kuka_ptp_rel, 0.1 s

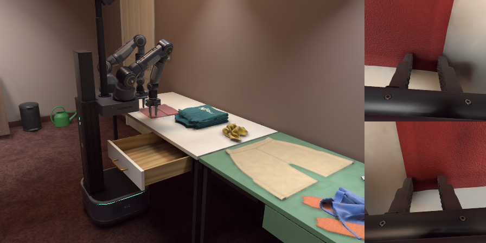R joints -9 59 3 128 -98 23 22, 309 -106 808, 0 0 -100, 100 -4 0, 36. L joints -28 61 -22 128 -1 -1 -75, 317 127 808, 0 0 -100, -100 4 0, 36. Torso joints 589. Base. Camera -679 -1948 1491, 53 78 -33, 83 -56 2

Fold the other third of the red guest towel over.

R: PTP_REL {A1 0.33, A2 0.72, A3 -0.03, A4 -0.22, A5 -1.50, A6 0.12, A7 1.22}
L: PTP_REL {A1 -0.24, A2 0.81, A3 -0.14, A4 -0.35, A5 0.17, A6 -0.15, A7 0.21}
